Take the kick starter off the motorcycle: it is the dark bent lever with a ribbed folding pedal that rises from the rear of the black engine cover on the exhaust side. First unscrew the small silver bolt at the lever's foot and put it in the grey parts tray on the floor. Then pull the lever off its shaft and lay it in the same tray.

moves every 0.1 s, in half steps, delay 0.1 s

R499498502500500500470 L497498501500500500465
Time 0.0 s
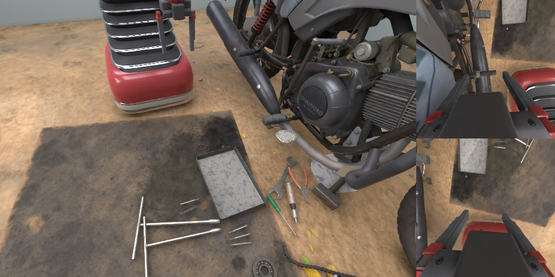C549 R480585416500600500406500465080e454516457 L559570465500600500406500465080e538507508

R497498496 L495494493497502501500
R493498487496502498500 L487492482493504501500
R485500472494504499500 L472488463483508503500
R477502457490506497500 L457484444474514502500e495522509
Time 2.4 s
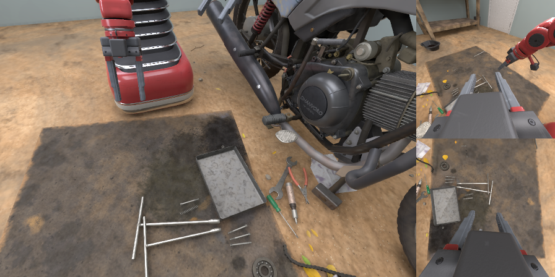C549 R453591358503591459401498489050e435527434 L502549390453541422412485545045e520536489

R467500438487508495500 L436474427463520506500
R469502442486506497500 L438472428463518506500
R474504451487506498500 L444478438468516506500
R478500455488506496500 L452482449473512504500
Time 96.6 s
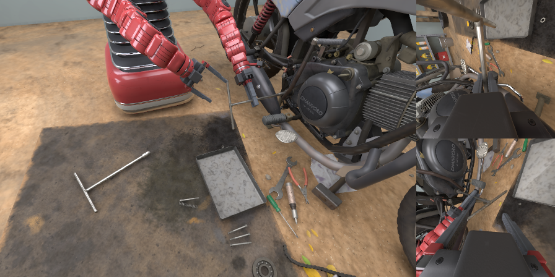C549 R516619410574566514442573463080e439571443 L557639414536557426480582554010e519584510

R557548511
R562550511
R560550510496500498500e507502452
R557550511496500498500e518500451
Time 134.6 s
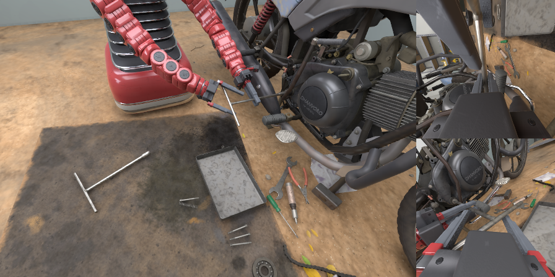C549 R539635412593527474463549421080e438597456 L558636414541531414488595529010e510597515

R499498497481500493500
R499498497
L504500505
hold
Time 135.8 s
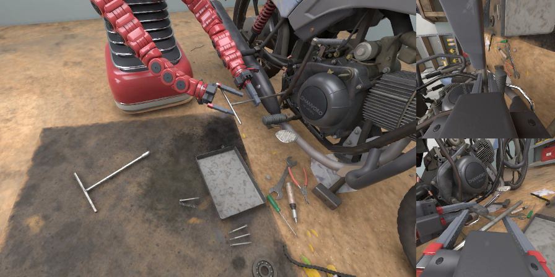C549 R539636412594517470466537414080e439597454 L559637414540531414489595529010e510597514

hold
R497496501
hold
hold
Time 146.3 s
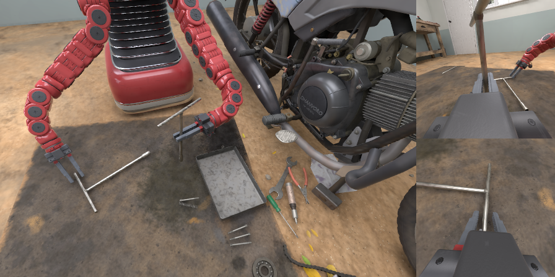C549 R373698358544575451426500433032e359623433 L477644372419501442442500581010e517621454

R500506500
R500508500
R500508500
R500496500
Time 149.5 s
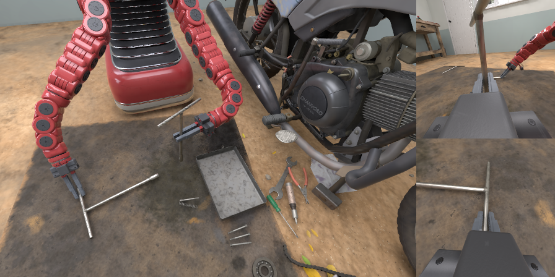C549 R383698339533575443414500450012e375616414 L477644372419501442442500581010e517621454

R532496478500524500500
R526496484498522499500
R524494488498520499500
R517494493498516499500
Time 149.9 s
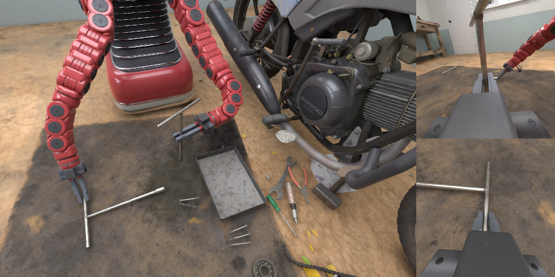C549 R389698335525575439407500463012e385613411 L477644372419501442442500581010e517621454

R510496498500510500500
R505496498500506500500
hold
hold
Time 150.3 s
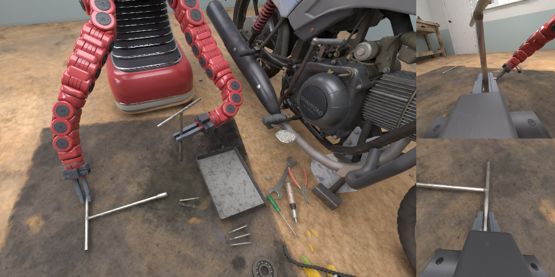C549 R390698334521576438405500468012e390612411 L477644372419501442442500581010e517621454

R500494500
hold
hold
R498496499498502499500
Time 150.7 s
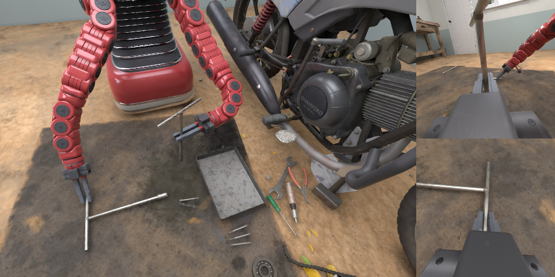C549 R390698334521576438405500468012e390612410 L477644372419501442442500581010e517621454

hold
hold
hold
R503496499498504499500
R504496500498506499500
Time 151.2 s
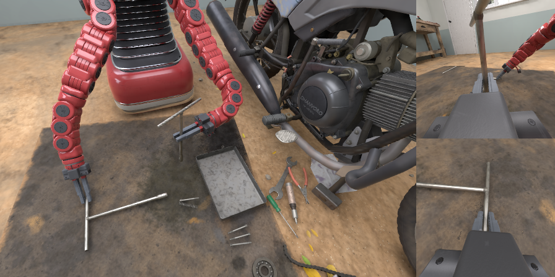C549 R390698334521576438405500468012e390612411 L477644372419501442442500581010e517621454

R510494498500510500500
R513494497500514500500
R517496497500518500500
R521496498498520499500
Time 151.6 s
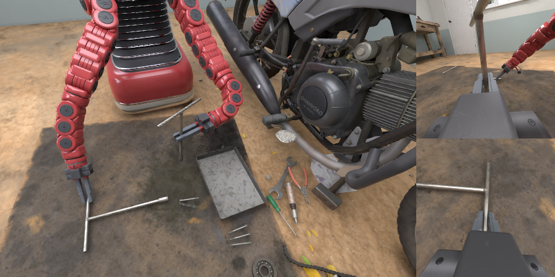C549 R392698334517575437403500474012e393611411 L477644372419501442442500581010e517621454

R523496498498522499500
R526496498500522500500
R531496496500522500500
R539496495500520500500
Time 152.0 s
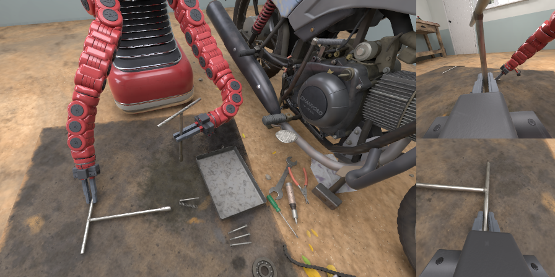C549 R396698334508575435401500488012e401610411 L477644372419501442442500581010e517621454

R547496492
R550496490498506499500
R553494489
R558494492
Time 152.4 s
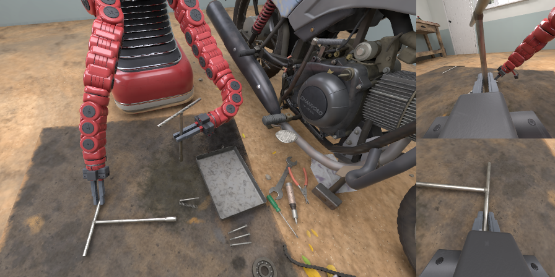C549 R404698332503576434400500496012e409609410 L477644372419501442442500581010e517621454

R557494498
R560496506500496500500
R559496512500494500500
R556496513
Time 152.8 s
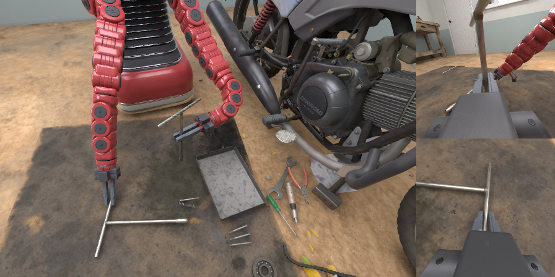C549 R415698332503576435400500496012e416609410 L477644372419501442442500581010e517621454

R554496514498494499500
R552496513498494499500
R547496513498494499500
R539494511
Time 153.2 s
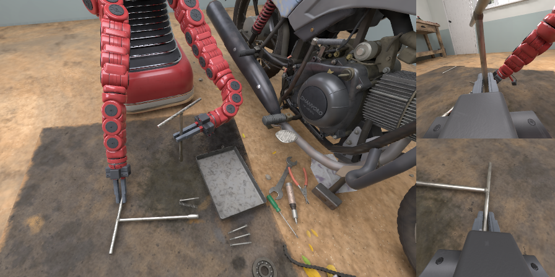C549 R426698335505576435400500493012e424609413 L477644372419501442442500581010e517621454

R528496507498496499500
R518496505
hold
hold
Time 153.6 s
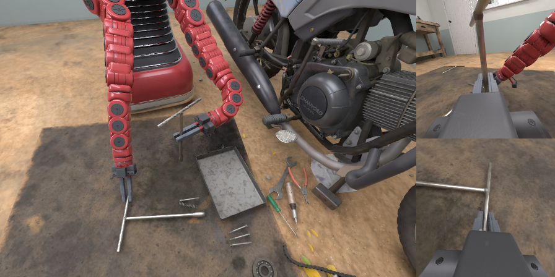C549 R429698336506575434400500492012e426609414 L477644372419501442442500581010e517621454

hold
R500494500500496500500
R498494499500494500500
R496496500500492500500
R491496500500490500500
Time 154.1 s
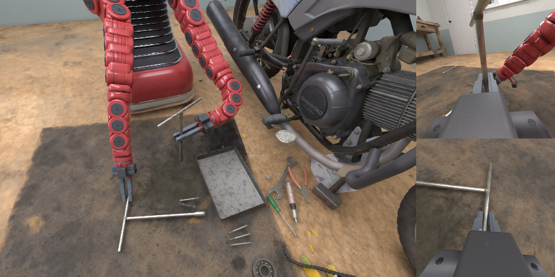C549 R429698336507575435401501490012e426609414 L477644372419501442442500581010e517621454

R491496500499490502500
R491496500500490500500
R494496499500490500500
R492496498500490500500
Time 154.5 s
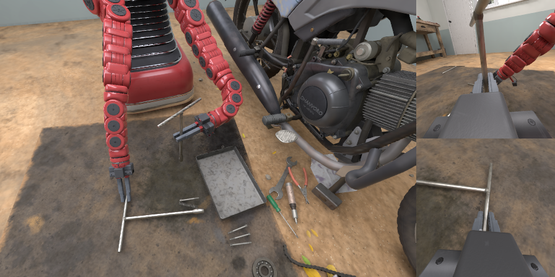C549 R428698335511575435401500484012e423609413 L477644372419501442442500581010e517621454

R492496498500490500500
R492496498500490500500e481498488
hold
R497494501
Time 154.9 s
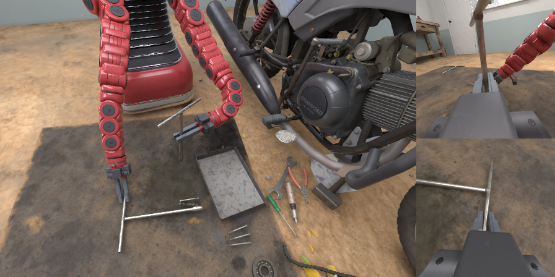C549 R426698335513575436402500479012e420609412 L477644372419501442442500581010e517621454

R499496502500496500500
hold
hold
hold
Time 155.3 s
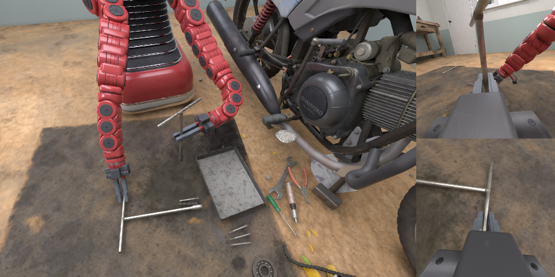C549 R426698335514575436402500479012e419609412 L477644372419501442442500581010e517621454

R502496501500496500500
hold
R499494502498494499500
R497494501498494499500
R497496501500494500500
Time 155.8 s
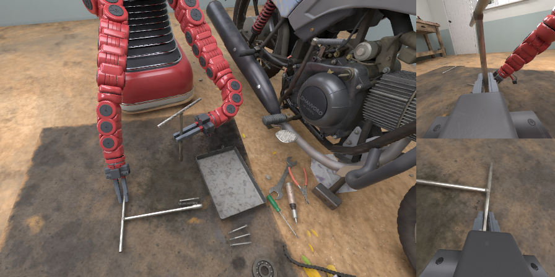C549 R426698335515575436403500478012e419609412 L477644372419501442442500581010e517621454

R496496498500494500500
hold
hold
R504496502
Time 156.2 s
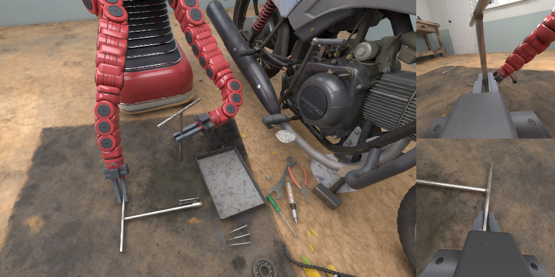C549 R425698335517575436403500475012e418609412 L477644372419501442442500581010e517621454

R506496501500500500500
R513496500500506500500
R520494501500510500500
R526494502500512500500
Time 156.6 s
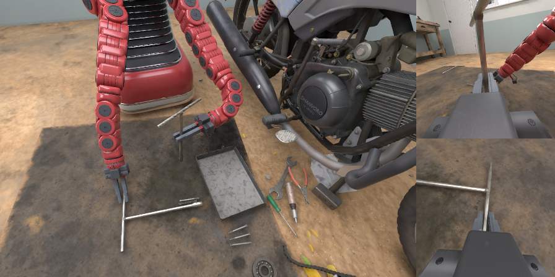C549 R426698335515576436403500477012e420609412 L477644372419501442442500581010e517621454

R529496501498512499500
R530496499498514499500
R530498499498512499500
R532498499500512500500
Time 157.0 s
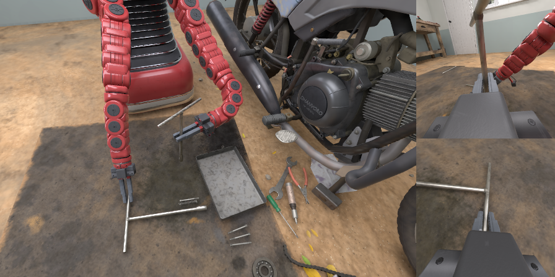C549 R432698335509575435401500486012e426609412 L477644372419501442442500581010e517621454

R530498499500510500500
R530498499501508498500
R523496498499506497500
R516496499499504497500
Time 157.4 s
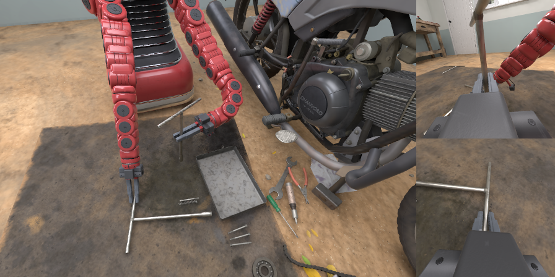C549 R436698335505576435400499492012e429608412 L477644372419501442442500581010e517621454

R513498500498504499518
hold
R503498499
hold
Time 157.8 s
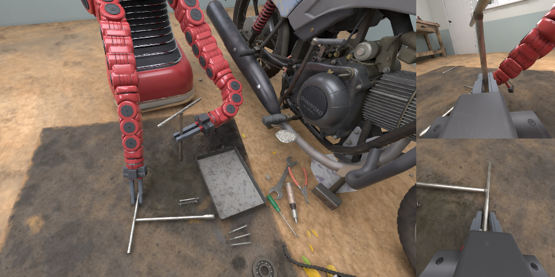C549 R439698334503575434400500495025e431609412 L477644372419501442442500581010e517621454

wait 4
R499498502
hold
hold
R499480497500500500504
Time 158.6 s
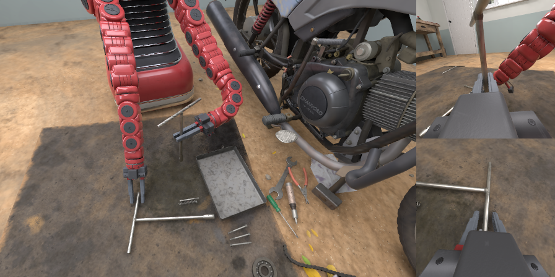C549 R439699334503575434400500495030e431609412 L477644372419501442442500581010e517621454

R502462492500498500500
R511438483493490501500
R518426473487482504500
R525428468481474506500
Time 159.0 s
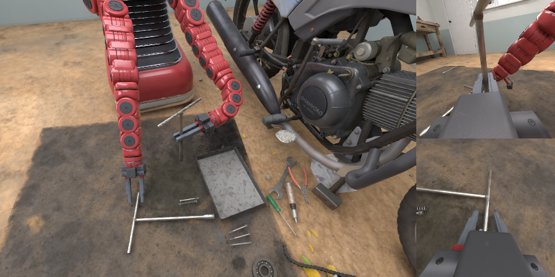C549 R440692332505574433400500491034e432605411 L477644372419501442442500581010e517621454

R527438464476468508500
R525446464474466507500
R529446465472464506500
R524448472472464506500
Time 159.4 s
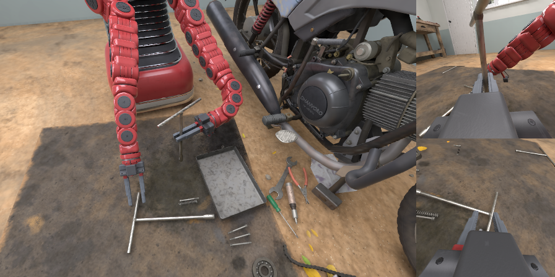C549 R445680325518563424405491470034e430606416 L477644372419501442442500581010e517621454

R527446473472462506500e452542516
R523448478471462508500e444542512
R519448481471462508500e434542507
R518448487472462506500
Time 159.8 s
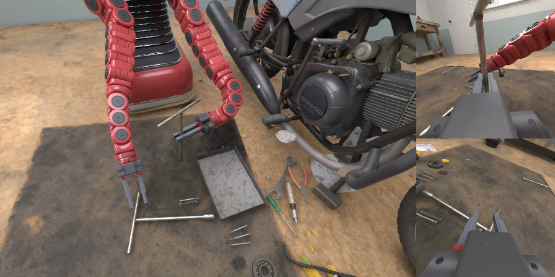C549 R449671321532553421414481453034e424611418 L477644372419501442442500581010e517621454

R513450493474464507500
R513450497473464504500
R511450501473462504500
R508448502472462506500
